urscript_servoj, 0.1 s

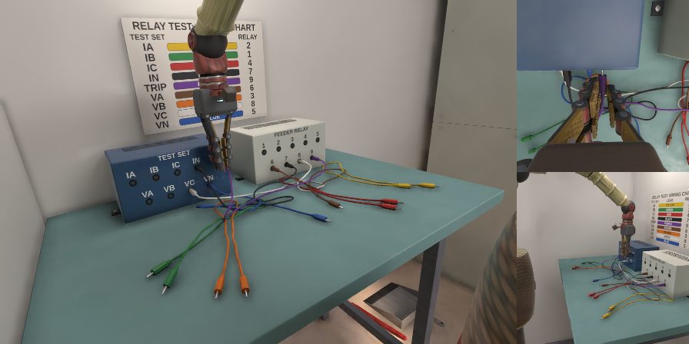R joints 0 38 25 65 0 52 4, 741 2 110, -1 0 -100, -7 -100 0, 10. Torso joints 300. Base. Camera 138 338 309, 76 -56 -32, -61 -79 -7
servoj([-0.0015, 0.6632, 0.4313, 1.1392, 0.0016, 0.9099, 0.0742])
rq_move(235)
set_torso([0.300])
set_base([0.000, 0.000, 0.0000])

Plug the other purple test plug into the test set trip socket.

servoj([-0.0009, 0.6809, 0.4208, 1.1188, 0.0016, 0.9219, 0.0733])
rq_move(255)
